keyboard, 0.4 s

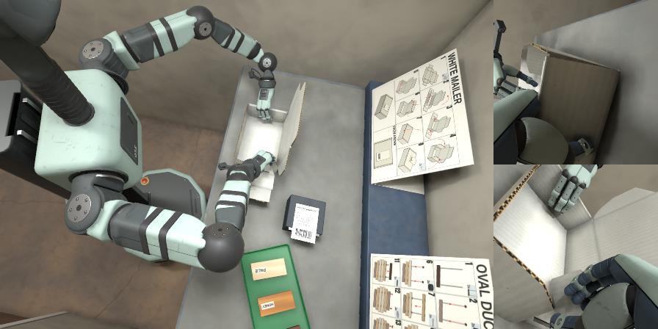R 104 882 363, 26 96 7, 56 -21 80, 22, tips 13 22 104, 17 57 105, 3 57 105, -10 57 102. L 129 911 587, 36 91 -20, 39 5 92, 3, tips 13 -33 103, 18 -50 105, 2 -48 105, -11 -47 102. Base. Camera 1744, 5 92 38, 100 -5 0

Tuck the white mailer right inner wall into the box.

R> d8 w14 i3 e12 j1 x1 L> x3
